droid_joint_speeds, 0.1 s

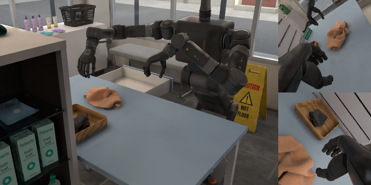R joints 68 72 -55 94 81 -69 1, 504 -418 969, -8 -4 -100, 95 29 -9, 46, tips 15 16 125, 21 77 126, 4 77 125, -12 77 121, -28 80 109. L joints 70 20 -54 112 70 -81 9, 405 -52 1021, 3 -8 -100, -34 94 -8, 44, tips 15 -17 124, 21 -76 125, 4 -76 125, -13 -76 122, -27 -79 109. Torso joints 278. Base. Camera 1556 760 1557, -71 -57 -41, -62 78 0

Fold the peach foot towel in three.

[-0.06, 0.26, 0.09, -0.09, 0.49, -0.15, -0.63, 0.52, 0.000, 0.000, 0.000, 0.000, 0.000, 0.000, 0.000, 0.000, 0.000, 0.000, 0.000, 0.000, 0.000, 0.000, 0.000, 0.00, 0.00, 0.00, -0.01, 0.00, 0.00, -0.01, 0.54, 0.000, 0.000, 0.000, 0.000, 0.000, 0.000, 0.000, 0.000, 0.000, 0.000, 0.000, 0.000, 0.000, 0.000, 0.000, 0.000, 0.000, 0.000, 0.00]
